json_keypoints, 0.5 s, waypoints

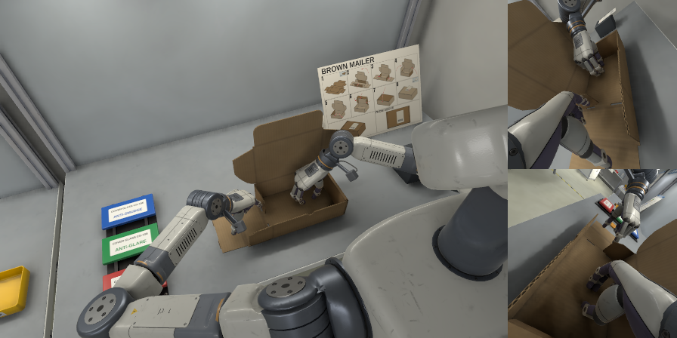R 505 -31 16, 1 -1 -100, 0 100 -1, 26, tips 17 24 123, 23 64 124, 6 66 124, -10 41 61, -21 40 55. L 486 182 39, 5 -8 -100, -47 88 -9, 72, tips 15 12 123, 15 -107 123, 6 -43 75, -10 -41 66, -21 -38 60. Base. Camera -62 303 868, 65 -18 -74, -33 -94 -5
{"right": {"points": [504.5, -29.2, 136.0, 505.4, -53.9, 16.4, 505.4, -8.0, 15.7], "thumb": [16.8, 23.8, 123.3], "index": [23.0, 63.7, 123.6], "middle": [5.8, 65.7, 124.0], "ring": [-9.7, 41.2, 60.8], "little": [-21.4, 39.9, 55.4]}, "left": {"points": [480.5, 191.3, 158.3, 464.5, 222.6, 34.7, 508.2, 142.0, 42.9], "thumb": [15.0, 12.1, 123.0], "index": [15.3, -106.6, 123.3], "middle": [6.3, -43.4, 74.8], "ring": [-10.0, -40.5, 66.0], "little": [-21.2, -38.5, 60.2]}, "base": [0.0, 0.0, 0.000]}

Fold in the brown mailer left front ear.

{"right": {"points": [504.0, -30.7, 117.2, 503.8, -46.9, -2.8, 503.7, -15.5, -2.9], "thumb": [15.8, 30.4, 123.3], "index": [23.0, 66.8, 124.6], "middle": [5.8, 66.8, 124.0], "ring": [-9.8, 41.6, 60.0], "little": [-21.1, 39.9, 54.0]}, "left": {"points": [429.6, 282.4, 155.0, 423.1, 317.0, 31.4, 441.8, 227.6, 39.5], "thumb": [15.0, 12.0, 123.7], "index": [15.3, -106.3, 123.4], "middle": [6.3, -43.4, 74.7], "ring": [-10.1, -40.7, 66.0], "little": [-20.6, -38.7, 60.3]}}
